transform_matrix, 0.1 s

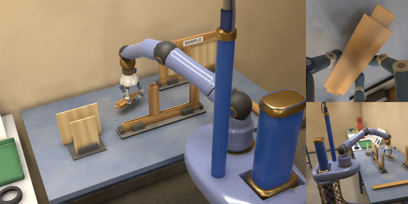R 634 202 62, 0 0 -100, -93 -36 0, 44, tips 0 -38 147, 20 18 144, -20 18 144. Base. Camera -905 756 1106, 77 -33 -55, -43 -90 -5
matrix: 0.362 -0.932 -0.001 0.634 -0.932 -0.362 0.002 0.202 -0.002 0.000 -1.000 0.062; gripper: 0.044; thumb: 0.000 -0.038 0.147; index: 0.020 0.018 0.144; middle: -0.020 0.018 0.144
base: 0.000 0.000 0.000

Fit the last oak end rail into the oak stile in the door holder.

matrix: 0.371 -0.929 0.015 0.635 -0.929 -0.370 0.010 0.202 -0.003 -0.017 -1.000 0.063; gripper: 0.030; thumb: 0.000 -0.021 0.142; index: 0.014 0.008 0.141; middle: -0.014 0.008 0.141
